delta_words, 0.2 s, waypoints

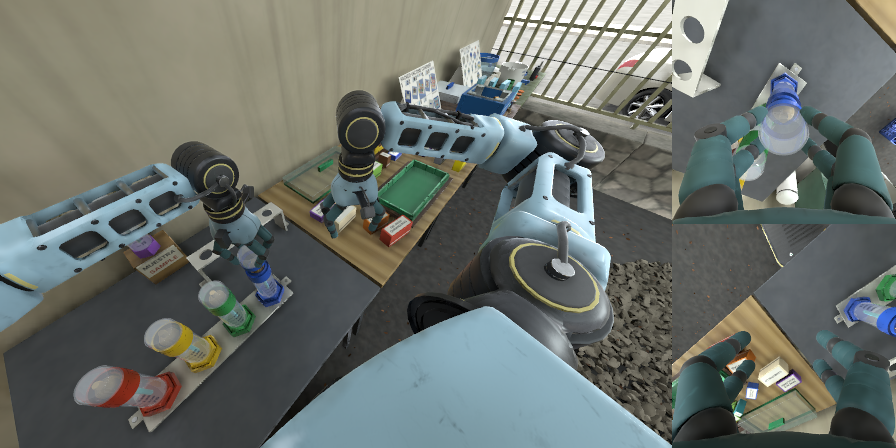R 33 369 321, 0 100 0, -97 0 -22, 68, tips 18 -42 131, 19 42 131, -19 42 131, -19 -42 131. L -188 416 271, 0 100 0, 99 0 -12, 32, tips 19 24 130, 19 -24 131, -19 -25 131, -19 24 131. Base. Camera 633, 0 76 65, 100 0 0

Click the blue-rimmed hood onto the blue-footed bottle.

R right 0 open 1t500499500i500501500m500501500r500499500 L left 1 down 23 away 1 tipaway 0 close 15t500484495i500524491m500526490r500475490 B500500500
